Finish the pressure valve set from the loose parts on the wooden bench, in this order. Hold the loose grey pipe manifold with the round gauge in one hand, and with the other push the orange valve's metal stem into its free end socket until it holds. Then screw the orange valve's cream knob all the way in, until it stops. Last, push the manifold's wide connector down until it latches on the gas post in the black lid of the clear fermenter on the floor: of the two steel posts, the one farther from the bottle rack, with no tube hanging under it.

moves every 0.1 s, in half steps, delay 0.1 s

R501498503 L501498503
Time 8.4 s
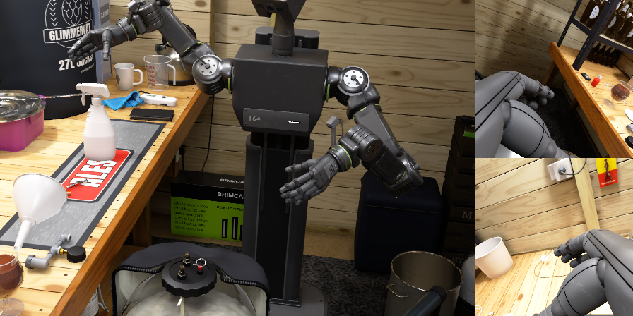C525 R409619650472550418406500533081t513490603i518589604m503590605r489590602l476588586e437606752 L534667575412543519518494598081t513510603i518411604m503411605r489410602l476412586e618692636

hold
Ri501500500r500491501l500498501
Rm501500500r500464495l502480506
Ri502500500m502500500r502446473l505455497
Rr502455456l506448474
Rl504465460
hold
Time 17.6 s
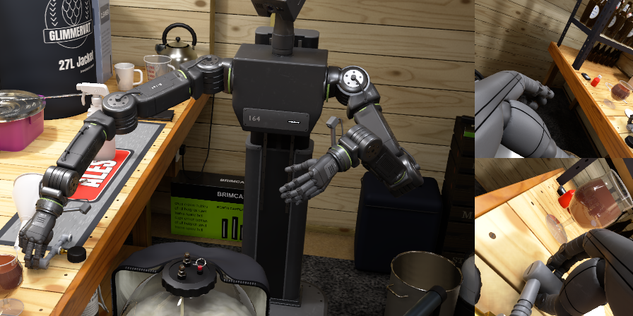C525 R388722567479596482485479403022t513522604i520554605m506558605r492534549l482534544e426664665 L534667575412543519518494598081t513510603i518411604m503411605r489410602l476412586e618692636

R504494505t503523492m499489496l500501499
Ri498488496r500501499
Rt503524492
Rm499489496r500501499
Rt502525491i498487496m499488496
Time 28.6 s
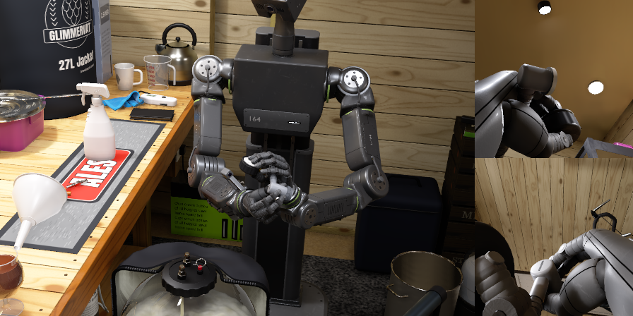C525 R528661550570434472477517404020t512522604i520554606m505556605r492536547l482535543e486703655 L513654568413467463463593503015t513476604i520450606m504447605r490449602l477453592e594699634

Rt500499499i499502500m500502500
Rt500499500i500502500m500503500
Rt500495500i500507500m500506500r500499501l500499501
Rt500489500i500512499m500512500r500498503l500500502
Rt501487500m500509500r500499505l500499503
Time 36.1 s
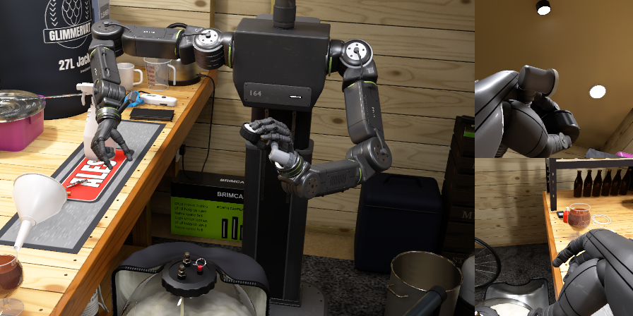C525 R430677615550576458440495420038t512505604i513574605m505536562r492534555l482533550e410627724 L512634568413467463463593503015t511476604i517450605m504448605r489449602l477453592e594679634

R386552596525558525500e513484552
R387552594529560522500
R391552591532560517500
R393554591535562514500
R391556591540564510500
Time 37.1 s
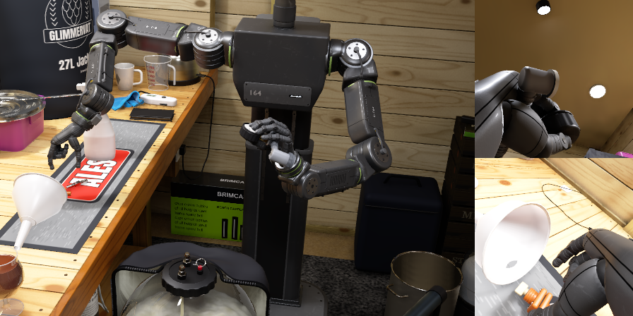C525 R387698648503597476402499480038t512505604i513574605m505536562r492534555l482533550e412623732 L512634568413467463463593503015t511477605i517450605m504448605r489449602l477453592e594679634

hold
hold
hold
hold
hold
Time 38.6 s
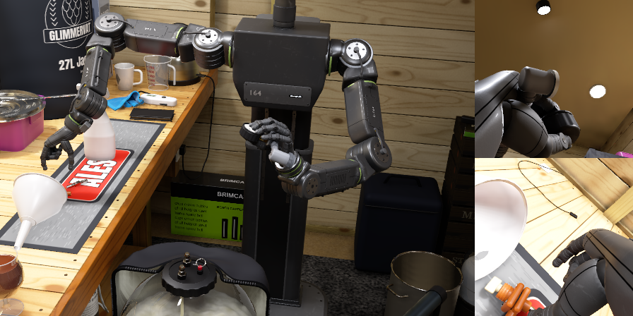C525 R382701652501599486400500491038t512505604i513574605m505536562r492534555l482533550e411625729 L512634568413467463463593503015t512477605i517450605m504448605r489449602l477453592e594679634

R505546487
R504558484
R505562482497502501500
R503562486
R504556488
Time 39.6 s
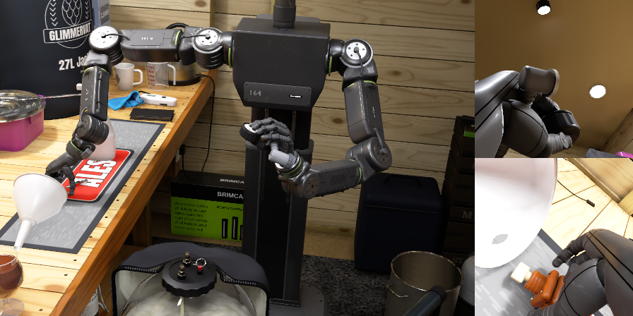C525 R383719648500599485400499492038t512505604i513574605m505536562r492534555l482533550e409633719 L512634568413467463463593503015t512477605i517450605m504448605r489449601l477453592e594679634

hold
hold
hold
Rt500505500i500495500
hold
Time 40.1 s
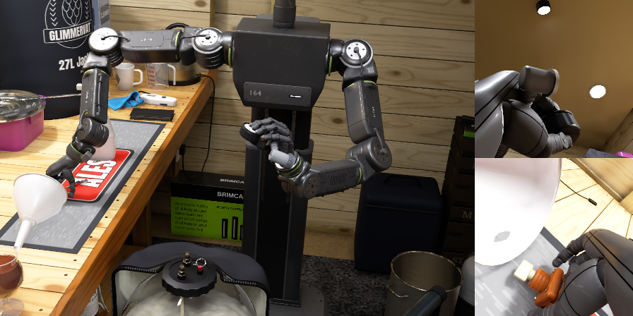C525 R383720648500599485400499492038t512505605i513573605m505536562r492534555l482533550e409633718 L512634568413467463463593503015t512477605i517450605m504448605r489449601l477453592e594679634

Ri500495500
Rt500504500i500495500
Rt500504500i500495500
Rt500504500i500495500
Rt500504500i500495500
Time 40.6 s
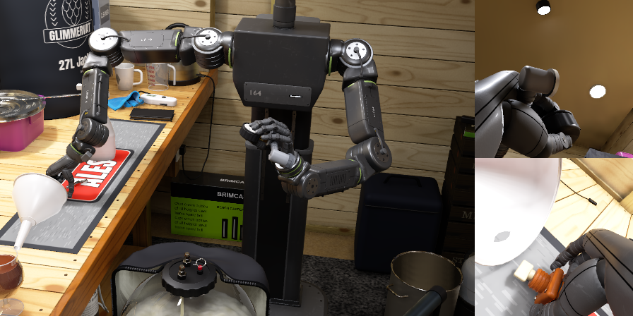C525 R383720648500599485400499492028t513511605i513566605m505536562r492534555l482533550e409633718 L512634568413467463463593503015t512477605i517450605m504448605r489449601l477453592e594679634

Rt500504500i500495500
Rt500504500i500495500
Rt500504500i500498500
Rt500507499i500493499
Rt501520495i502480494m500500498r500500498l500500498
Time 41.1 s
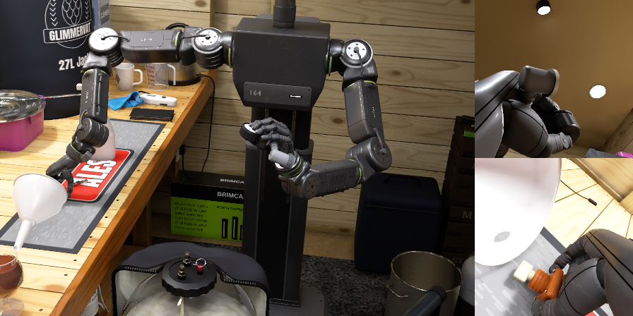C525 R383720648500599485400499492021t513515605i513561606m505536562r492534555l482533550e409633718 L512634568413467463463593503015t512477605i517450605m504448605r489449601l477453592e594679634

Rt503531489i505468487m500500497
Rt504533487i506467485r500500497l501500498
Rt504535486i507466484m500500497l501501498
Rt503534487m500500497r500500498
Rr500500498l500500498
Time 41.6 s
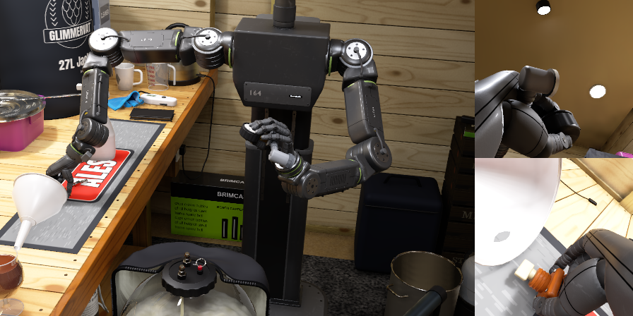C525 R383720648500599485400499492018t513518604i512560605m505537558r492534552l482534547e409633718 L512634568413467463463593503015t512477605i517450605m504448605r489449601l477453592e594679634

Rm500500497r500500498l500500498
hold
Rt503534486m500500498r500500498l500500498
Rm500500498r500500498
R504494502 L504498502498500499500
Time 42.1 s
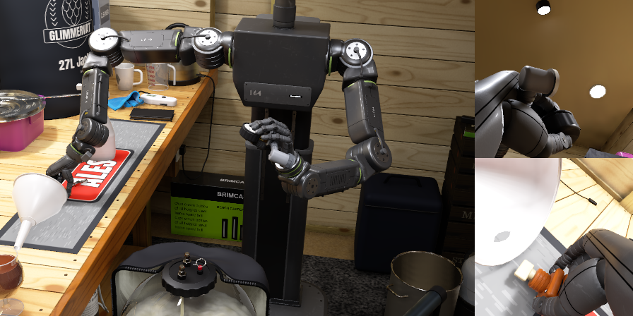C525 R383720648500599485400499492018t513518604i512559605m505537555r492534550l482534545e409633718 L512634568413467463463593503015t512477605i517450605m504448605r489449601l477453592e594679634

R504490502 L502498501496498498500
R504478502t502534486m500501499r500501499l500501499 L500500500496496495500
R506462501 L498502499493496492500
R509442500 L497504496490494488500
R516420499 L497506496488492485500
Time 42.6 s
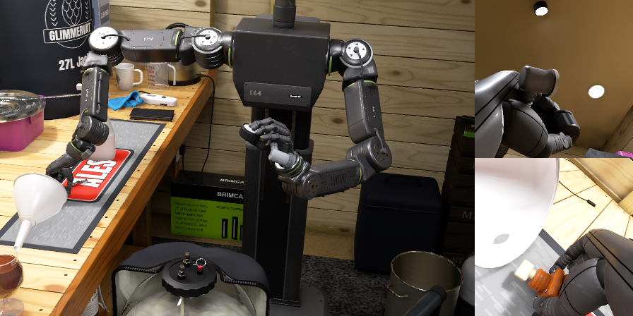C525 R383717648500599485400499492018t512518604i512560605m505537553r492534548l482535543e409632720 L512634567413468462466594500015t512477605i517450605m504448605r489449601l477453592e594678634

R525406495500498500500r499501499 L496506495487490482500
R537400490497496496500 L496508495487490482500
R552412475494492490500 L496508495487490482500
R571436456490486481500 L494508494485490481500
R589466439488480471500 L494508494485490481500
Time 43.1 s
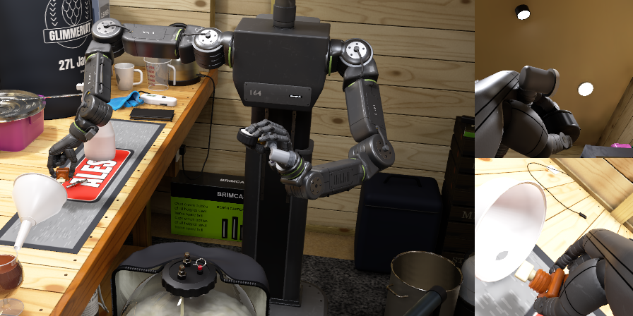C525 R387702646502599484400500491018t512518604i512560605m505538553r491535547l482535543e410627725 L511636566412474460475597491015t512477605i517450605m504448605r489449601l477453592e595676632

R606494423483474464500 L492508494485490481500
R617508415480472457500 L495508493485490481500e508478484
R625514413476472456500 L495508493485490481500e511476483
R632510414475472453500 L494506494485492481500e511474483
R635506415473472452500 L496508495485490481500e507478486
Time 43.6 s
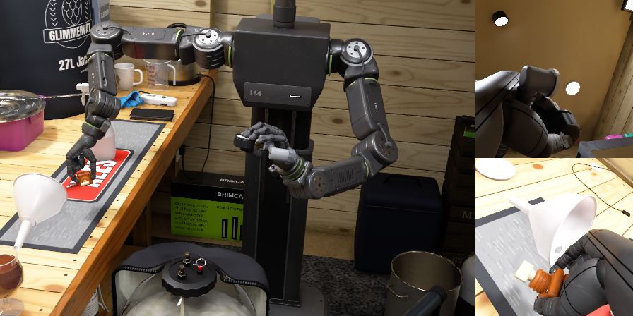C525 R409700630529592475406523473018t512518604i512560605m505538553r491535547l482535543e409631719 L509638564412482456490597480015t512477605i517450605m504448605r489449601l477453592e597672630

R635498420473474452500 L493506496485490481500
R632492425473476452500 L494508494485490481500
R631486431473478452500 L494508494487490482500
R635478433474478450500 L494508494487490482500
R637472434472480447500 L495508497487492482500
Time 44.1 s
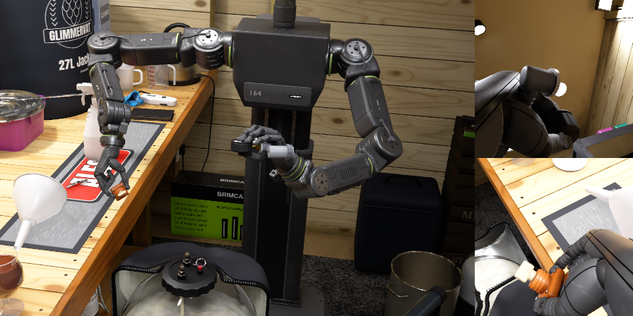C525 R433699616557576469421541455018t511518604i512560605m505538553r491535547l482535543e409635712 L507640563413487452502596471015t512477605i517450605m504448605r490449601l477453592e598669628

R640462436471482444500e506526442 L495506497486492484500
R640454441469484443500 L496504498489494487500e504482488
R639444442470486441500 L496502498492494489500
R635436445469488438500 L500502500495496493500
R633428446469490434500
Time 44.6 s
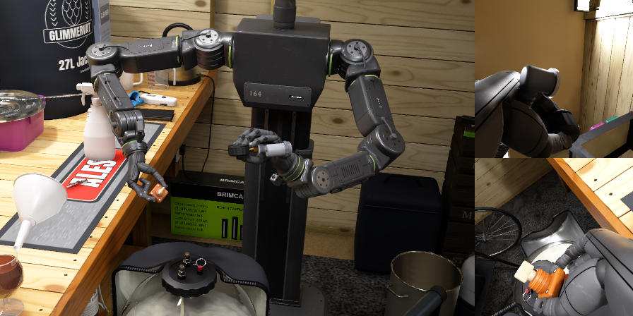C525 R462691603585541466447557437018t511518604i512560605m505538553r491535547l482535543e410641700 L506642562415492448513592464015t512477605i517450605m504448605r490450601l477453592e600667626

R626420449469494434500
R617416453470498432500
R607410457472502429500
R599404458472506424500e531560446
R587398455473510418500
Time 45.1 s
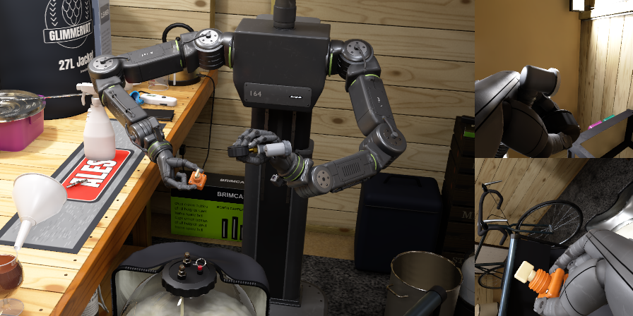C525 R484674593594495465475560424018t511518604i512560605m505538553r491535547l482535543e414649690 L506642561415493448515592464015t512477605i517450605m504448605r490450601l477453592e600666626

R576396454475516414500
R562398456481520413500
R546406456486528411500
R528420456492532412500
R514436457498536413500
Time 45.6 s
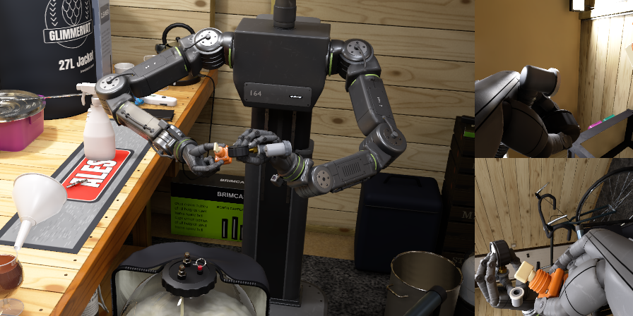C525 R496655585576447461497556417018t511518604i512560605m505538553r491535547l482535543e421658681 L506642561415493448515592464015t512477605i517450605m504448605r490450601l477453592e600666626

R504454459506538415500
R494474460514540417500
R493492467520538424500
R494504472522536433500
R504512480520530445500
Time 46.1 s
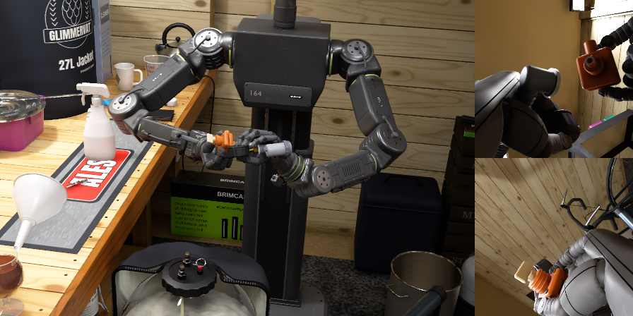C525 R495645576527420446509558419018t511518604i512560605m505538553r491535547l482535543e432668672 L506642561415493448515592464015t512477605i517450605m504448605r490450601l477453592e600666626

R514512487518524457500t505534486i506466485r500501500
R521510495512516473500
R522504501508508484500
R519500503
hold
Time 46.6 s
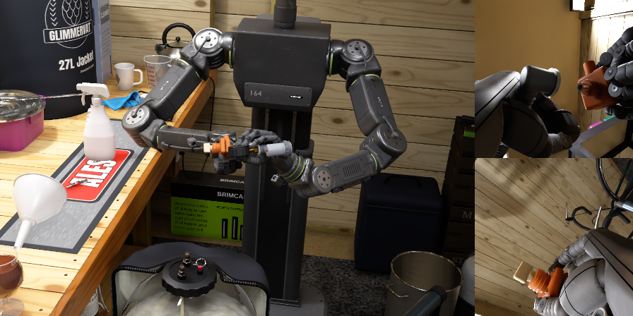C525 R496648573496424436513563424018t511518604i514560605m505538553r491536547l482535543e442674666 L506642561415493448515592464015t512477605i517450605m504448605r490450601l477453592e600666626

R507498504
hold
hold
hold
Rt506534486
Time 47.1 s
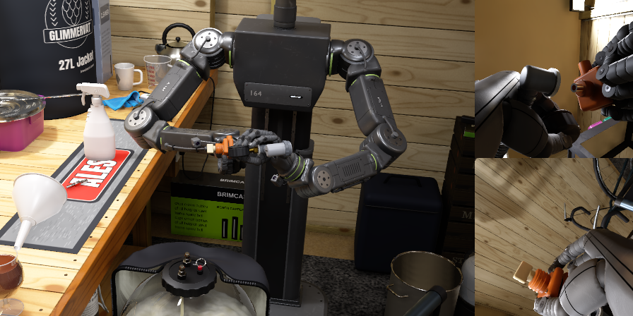C525 R497648573495424435514564424018t511518604i514560605m505538553r491536547l482535543e442675666 L506642561415493448515592464015t512477605i517450605m504448605r490450601l477453592e600666626

hold
R500498504
hold
hold
hold
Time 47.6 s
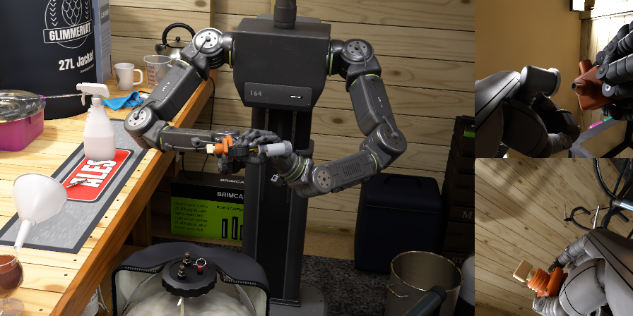C525 R497648573495424435514564424018t513518604i514560605m505538553r491536547l482535543e442675666 L506642561415493448515592464015t512477605i517450605m504448605r490450601l477453592e600666626

R505500503499498497500
R512502502500494496500e503498495
R521504502500492491500e508500493
R528504503500490491500
R525504504502492492500 L503496504
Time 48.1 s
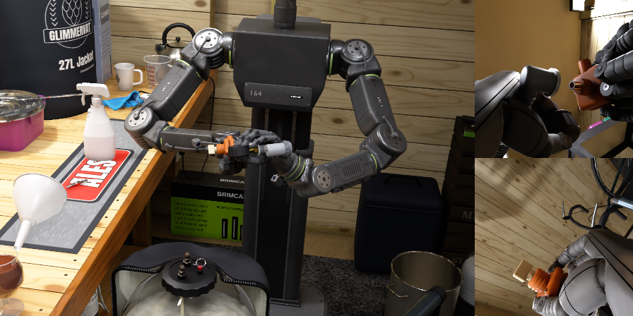C525 R499648573495424435518563425018t513518604i514560605m505538553r491536547l482535543e443675665 L506642561415493448515592464015t512477605i517450605m504448605r490450601l477453592e600666626

R522502505
hold
hold
hold
hold
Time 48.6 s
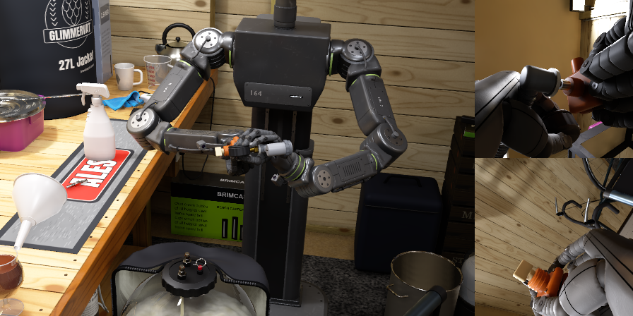C525 R502649574495425434521564426018t513518604i514560605m505538553r491536547l482535543e444675665 L506642562415493448515592464015t512477605i517450605m504448605r490450601l477453592e600666626

hold
R503496504499500502500
R507496504498500504500
R509496505
R509496505
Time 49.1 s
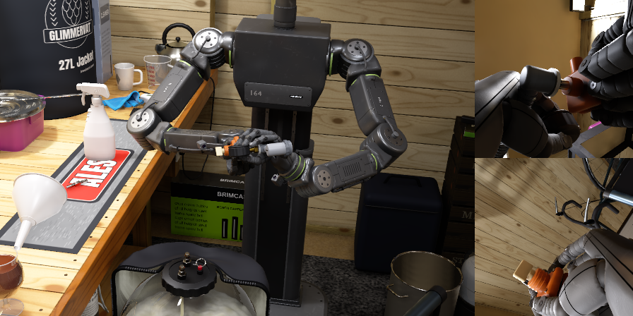C525 R503649574495425434521564426018t513518604i514560605m505538553r491536547l482535543e444675665 L506642562415493448515592464015t512477605i517450605m504448605r490450601l477453592e600666626

R507496504
R507498504
R509498505t506534486
R509498505
hold
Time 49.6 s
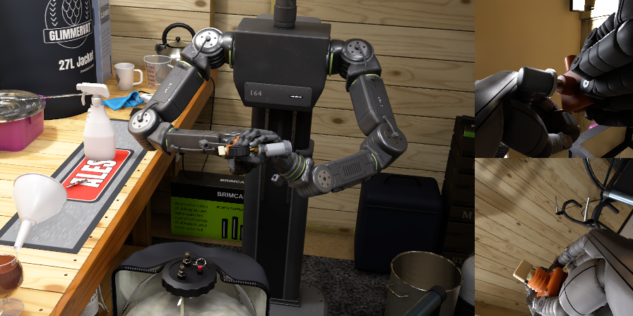C525 R504649574496424435520563425018t513518604i514560605m505538553r491536547l482535543e445676664 L506642562415493448515592464015t512477605i517450605m504448605r490449601l477453592e600666626

hold
hold
hold
R502498501t502534486
hold
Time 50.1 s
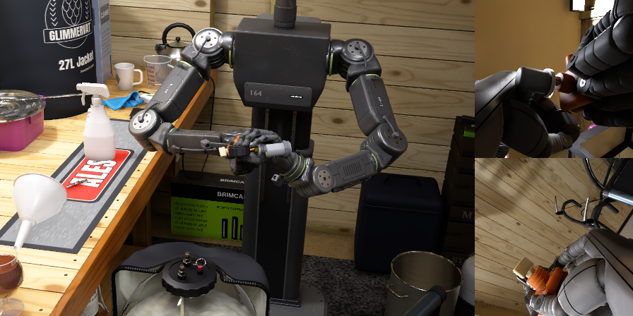C525 R505649574496424435520563425018t516518604i514560605m505538553r491536547l482535543e446676664 L506642562415493448515592464015t512477605i517450605m504448605r490450601l477453592e600666626

R502498496
R502498496
R503498495t501534486
hold
hold
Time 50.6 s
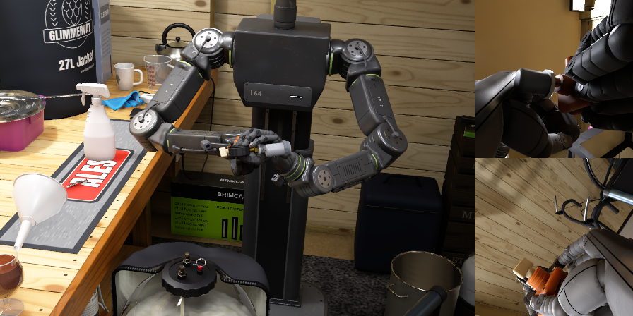C525 R505649573496424435521563425018t516518604i513560605m505538553r491536547l482535543e446676664 L506642561415493448515592464015t512477605i517450605m504448605r490449601l477453592e600666626

hold
hold
R501498498t500534486
R502498496
R500496496
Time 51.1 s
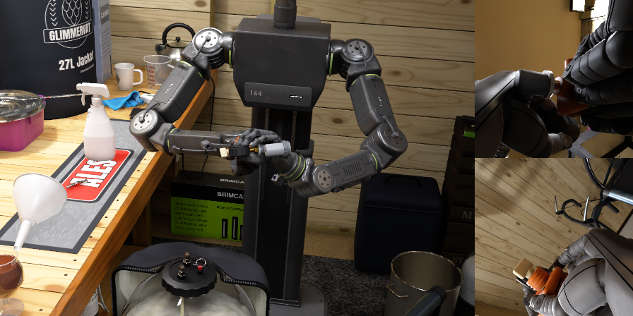C525 R505649573496424435521563425018t516518604i513560605m505538553r491536547l482535543e447676663 L506642562415493448515592464015t512477605i517450605m504448605r489449601l477453592e600666626

R502496496
R501496498
hold
hold
hold
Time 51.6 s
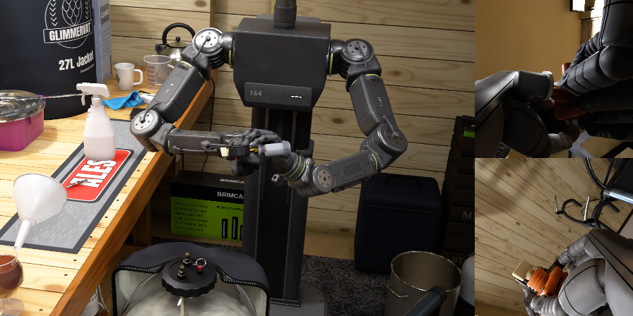C525 R505648572496424435521563425018t515518604i513560605m505538553r491536547l482535543e447675663 L506642561415493448515592464015t512477605i517450605m504448605r489449601l477453592e600666626

R500496504
hold
R499492506t500534486i505465484
R501492507
R501492507
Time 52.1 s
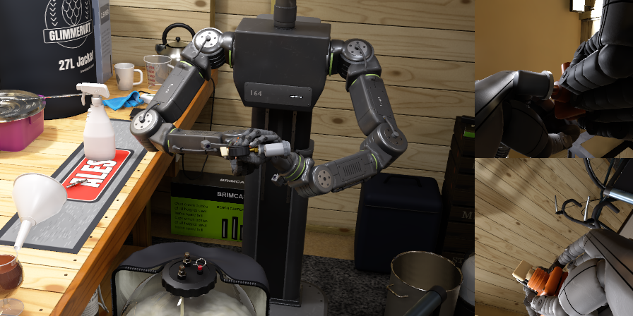C525 R505648572496424435521563425018t514518604i513560605m505538553r491536547l482535543e447675663 L506642562415493448515592464015t512477605i517450605m504448605r489449601l477453592e600666626

hold
hold
hold
R503498504501502498500t505533487
R503500504500504496500
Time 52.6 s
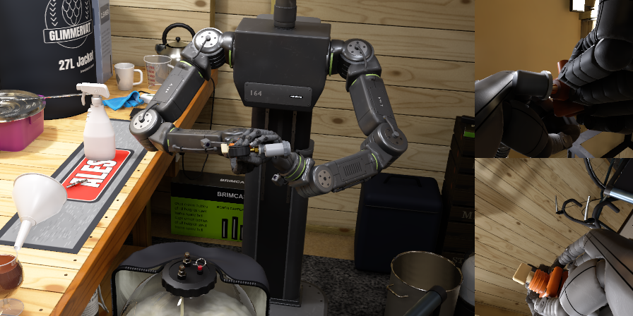C525 R505647572496424435520563425018t511518604i513560605m505538553r491536547l482535543e446675663 L506642562415493448515592464015t512477605i517450605m504448605r490449601l477453592e600666626

R503500506501506494500
R505500507502508492500
R507500508502510492500
R507500508502510492500
R510500507502510492500
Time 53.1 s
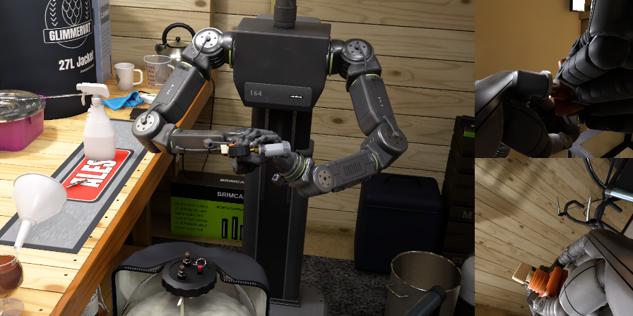C525 R505648573490426434520563425018t512518604i513560605m505538553r491536547l482535543e450677662 L506642562415493448515592464015t512477605i517450605m504448605r490450601l477453592e600666626

R510500507
R510500507500504496500
hold
hold
hold
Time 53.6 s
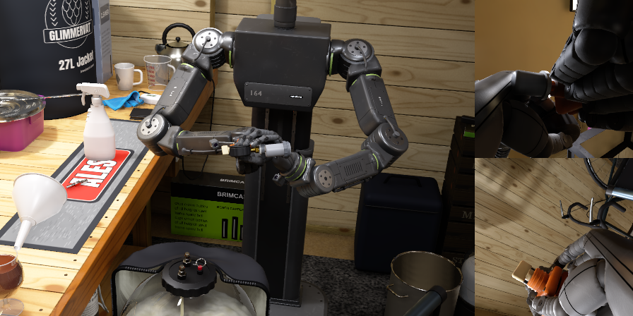C525 R506648574485426434519563425018t513518604i514560605m505538553r491536547l482535543e452678662 L507642562415493448515592464015t512477605i517450605m504448605r490450601l477453592e601666626

R507498504
R509496505
R511496506
R512496507
R514496507
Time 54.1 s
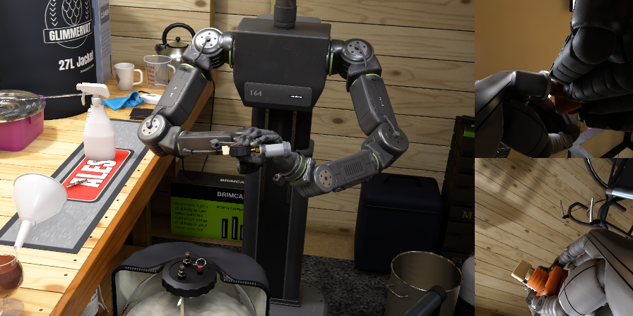C525 R507648574485426434519563425018t514518604i514560605m505538553r491536547l482535543e453678662 L507642562415494448515592464015t513477605i517450605m504448605r490450601l477453592e601666626

R514498507
hold
R511496506
R509496505
hold
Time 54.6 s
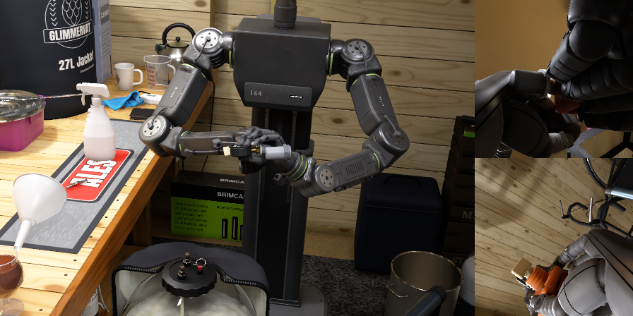C525 R508648574484426434518563425018t516518604i514560605m505538553r491536547l482535543e453679662 L507642562414494449515592464015t514477605i517450605m504449605r490451601l477453592e601665626

Rt498534487
hold
hold
R508496506
R508494506 Lt500466484m500507497r499501500
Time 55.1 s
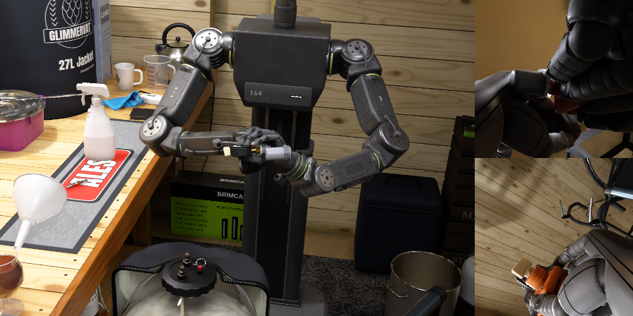C525 R508648574484426434518563425018t516518604i514560605m505538553r491536547l482535543e453679662 L507642562414494449515592464015t514477605i517450605m504449605r490451601l477453592e601665626

R509492509
R511490510e501494494
R513490509
R516490508t497533487i504465484
R518492509 Lt499466485
